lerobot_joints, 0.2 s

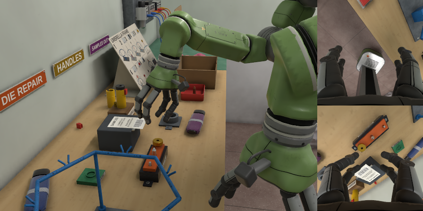R joints -2 -9 23 95 143 113 117, 501 -184 140, 28 0 -96, 84 47 25, 51, tips 18 -33 147, 18 33 146, -18 33 146, -18 -33 147. L joints 18 -19 45 87 131 139 -133, 436 297 179, 9 -3 -100, 44 -89 7, 126, tips 18 74 147, 18 -74 147, -18 -74 147, -18 74 147. Torso joints 802. Base. Camera 647 602 522, -18 -90 -40, -98 21 -3
{"right_j1.pos": -2.0, "right_j2.pos": -9.1, "right_j3.pos": 22.8, "right_j4.pos": 95.1, "right_j5.pos": 142.7, "right_j6.pos": 113.0, "right_j7.pos": 116.6, "right_grip.pos": 40, "right_thumb_x.pos": 18.1, "right_thumb_y.pos": -33.5, "right_thumb_z.pos": 146.8, "right_index_x.pos": 18.4, "right_index_y.pos": 33.4, "right_index_z.pos": 146.4, "right_middle_x.pos": -18.4, "right_middle_y.pos": 33.1, "right_middle_z.pos": 146.4, "right_ring_x.pos": -18.4, "right_ring_y.pos": -33.2, "right_ring_z.pos": 146.6, "left_j1.pos": 17.9, "left_j2.pos": -18.7, "left_j3.pos": 45.1, "left_j4.pos": 86.5, "left_j5.pos": 130.6, "left_j6.pos": 138.6, "left_j7.pos": -133.0, "left_grip.pos": 100, "left_thumb_x.pos": 18.4, "left_thumb_y.pos": 74.0, "left_thumb_z.pos": 146.6, "left_index_x.pos": 18.4, "left_index_y.pos": -74.1, "left_index_z.pos": 146.5, "left_middle_x.pos": -18.4, "left_middle_y.pos": -74.1, "left_middle_z.pos": 146.5, "left_ring_x.pos": -18.4, "left_ring_y.pos": 74.1, "left_ring_z.pos": 146.5, "t1.pos": 801.6, "forward.pos": 0.0, "left.pos": 0.0, "turn_left.pos": 0.0}

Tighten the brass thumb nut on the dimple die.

{"right_j1.pos": -2.1, "right_j2.pos": -12.2, "right_j3.pos": 22.5, "right_j4.pos": 100.2, "right_j5.pos": 145.2, "right_j6.pos": 107.4, "right_j7.pos": 119.4, "right_grip.pos": 40, "right_thumb_x.pos": 18.1, "right_thumb_y.pos": -33.3, "right_thumb_z.pos": 146.8, "right_index_x.pos": 18.4, "right_index_y.pos": 33.3, "right_index_z.pos": 146.5, "right_middle_x.pos": -18.4, "right_middle_y.pos": 33.2, "right_middle_z.pos": 146.3, "right_ring_x.pos": -18.4, "right_ring_y.pos": -32.7, "right_ring_z.pos": 146.6, "left_j1.pos": 17.8, "left_j2.pos": -18.6, "left_j3.pos": 45.1, "left_j4.pos": 86.4, "left_j5.pos": 130.6, "left_j6.pos": 138.6, "left_j7.pos": -132.9, "left_grip.pos": 100, "left_thumb_x.pos": 18.4, "left_thumb_y.pos": 74.0, "left_thumb_z.pos": 146.6, "left_index_x.pos": 18.4, "left_index_y.pos": -74.1, "left_index_z.pos": 146.5, "left_middle_x.pos": -18.4, "left_middle_y.pos": -74.1, "left_middle_z.pos": 146.5, "left_ring_x.pos": -18.4, "left_ring_y.pos": 74.1, "left_ring_z.pos": 146.5, "t1.pos": 801.6, "forward.pos": 0.0, "left.pos": -0.1, "turn_left.pos": 0.0}
